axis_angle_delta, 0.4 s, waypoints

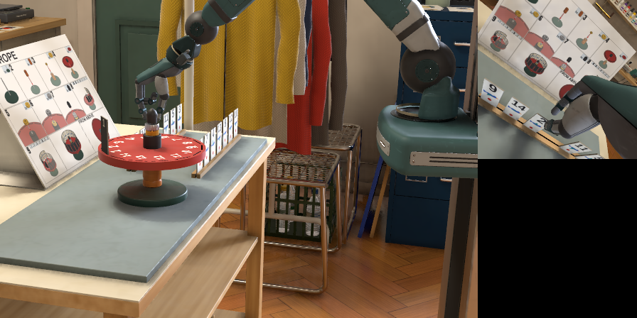R 667 -103 111, 1 5 -100, 96 -26 0, 5, tips 15 33 125, 16 61 126, 6 44 74. Camera 363 1689 541, 5 -96 -28, -100 -6 2

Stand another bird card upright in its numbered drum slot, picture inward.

position: 0.0 -0.1 -2.8; rotation: 0.30 0.21 0.93 0.2; gripper: 0.0; thumb: 0.0 0.6 0.0; index: 0.0 -0.6 0.0; middle: 0.0 0.0 0.0
